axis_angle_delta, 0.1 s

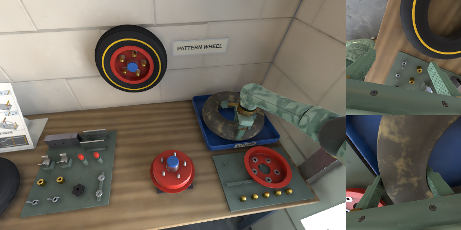R 531 -369 73, 0 0 -100, 97 -25 0, 73. L 318 553 201, -1 0 -100, 98 18 -1, 96. Base. Head -9 47. Camera 112 -12 676, 67 -10 -73, -15 -99 0

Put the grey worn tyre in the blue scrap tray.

right position: 0.1 0.0 -0.1; rotation: -0.31 -0.95 -0.01 2.2; gripper: 6.3
left position: -0.1 0.0 0.0; rotation: -0.48 -0.88 0.02 0.1
base: 0.0 0.0 0.0
head: -0.2 -0.1
